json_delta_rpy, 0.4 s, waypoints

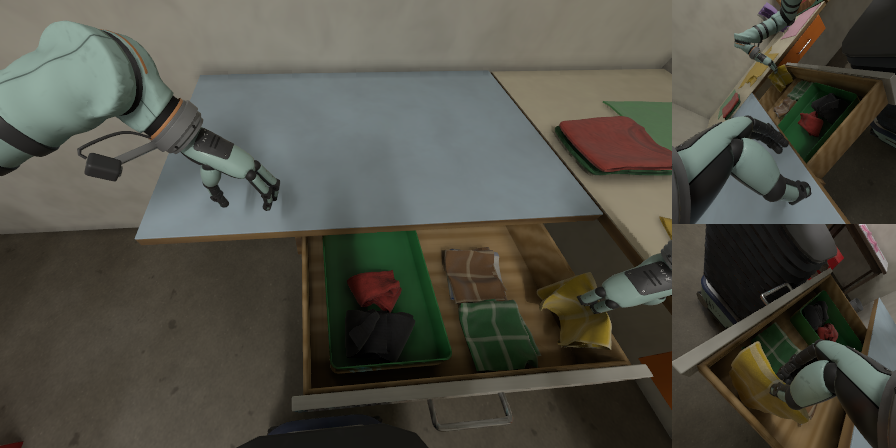R 337 -452 148, 6 -30 -95, -3 95 -31, 0, tips 14 35 103, 17 47 105, 4 47 105. L 498 96 249, 0 0 -100, 9 100 0, 51, tips 13 -8 104, 17 -71 105, 4 -71 105. Base. Head -5 38. Camera 226 -9 567, 57 -7 -82, -8 -100 2

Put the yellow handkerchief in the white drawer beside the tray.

{"right": {"position": {"x": 20.3, "y": -1.2, "z": -26.4}, "rotation": {"roll": -0.3, "pitch": 0.1, "yaw": 5.2}, "thumb": {"thumb_x": 3.3, "thumb_y": 26.5, "thumb_z": -14.8}, "index": {"index_x": -0.8, "index_y": -19.8, "index_z": -10.1}, "middle": {"middle_x": -0.1, "middle_y": -9.5, "middle_z": -4.8}}, "left": {"grip": 0.62, "thumb": {"thumb_x": 0.1, "thumb_y": 0.8, "thumb_z": -0.1}, "index": {"index_x": 0.1, "index_y": 0.1, "index_z": 0.0}, "middle": {"middle_x": 0.0, "middle_y": 0.2, "middle_z": 0.0}}, "base": {"forward": -0.2, "left": 0.0, "turn_left": 0.0}}
